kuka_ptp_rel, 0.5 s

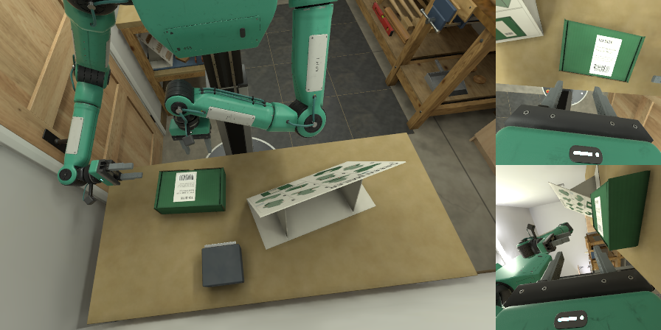R joints -22 31 13 85 122 -100 -19, 309 -349 145, 7 100 0, 0 0 -100, 60. L joints 31 0 -79 114 25 -115 84, 295 -115 201, 13 -1 -99, -10 -99 0, 60. Torso joints 925. Base. Camera 732 31 876, -46 1 -89, 13 99 -6

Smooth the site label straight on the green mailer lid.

R: PTP_REL {A1 -0.08, A2 -0.02, A3 0.03, A4 0.08, A5 -0.01, A6 0.02, A7 -0.04}
L: PTP_REL {A1 0.63, A2 0.47, A3 -0.45, A4 0.70, A5 0.76, A6 0.14, A7 0.83}
